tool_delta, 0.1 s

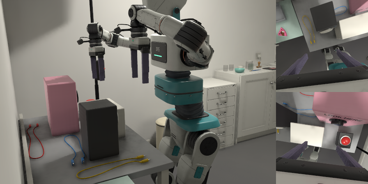R -224 249 1429, 3 100 -6, -42 7 90, 128. L 2 196 1094, 0 100 0, -31 0 95, 128. Base. Camera 520, -1 23 97, 100 3 0

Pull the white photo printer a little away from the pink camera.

R503492505500499500492
